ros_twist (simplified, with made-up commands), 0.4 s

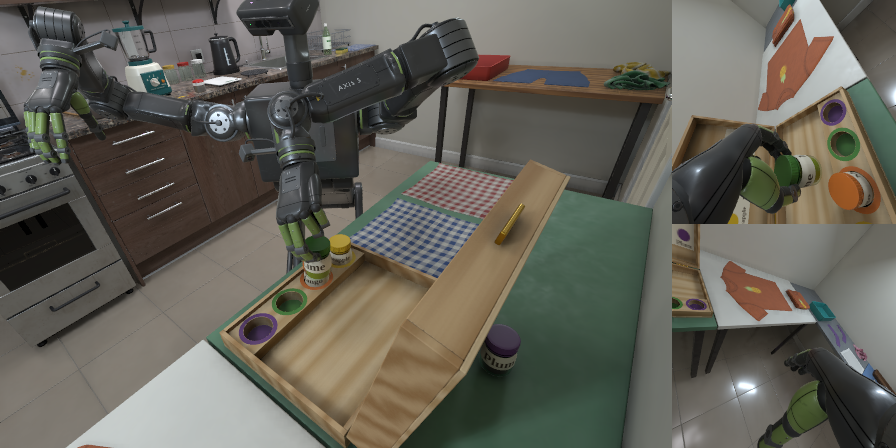R 341 -403 296, 0 0 -100, 100 0 0, 96, tips 15 -12 123, 21 106 124, 4 106 125, -13 107 122, -28 104 102. L 506 63 151, 6 33 -94, -98 19 1, 38, tips 16 -18 125, 24 -70 125, 6 -72 125, -10 -42 56, -22 -42 51. Base. Camera 964 151 505, -82 -9 -56, -5 100 -8

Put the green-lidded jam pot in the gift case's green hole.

right_twist: {linear: {x: 0.001, y: 0.000, z: -0.001}, angular: {x: 0.00, y: 0.00, z: 0.00}}
right_gripper: {position: 0.096}
right_thumb: {thumb_x: 0.000, thumb_y: 0.000, thumb_z: 0.000}
right_index: {index_x: 0.000, index_y: 0.000, index_z: 0.000}
right_middle: {middle_x: 0.000, middle_y: 0.000, middle_z: 0.000}
right_ring: {ring_x: 0.000, ring_y: 0.000, ring_z: 0.000}
right_little: {little_x: 0.000, little_y: 0.000, little_z: 0.000}
left_twist: {linear: {x: 0.025, y: -0.129, z: -0.076}, angular: {x: 0.00, y: -0.01, z: 0.17}}
left_gripper: {position: 0.023}
left_thumb: {thumb_x: 0.000, thumb_y: 0.000, thumb_z: 0.000}
left_index: {index_x: 0.000, index_y: 0.000, index_z: 0.000}
left_middle: {middle_x: 0.000, middle_y: 0.000, middle_z: 0.000}
left_ring: {ring_x: 0.000, ring_y: 0.000, ring_z: 0.000}
left_little: {little_x: 0.000, little_y: 0.000, little_z: 0.000}
cmd_vel: {linear: {x: 0.000, y: 0.000}, angular: {z: 0.000}}
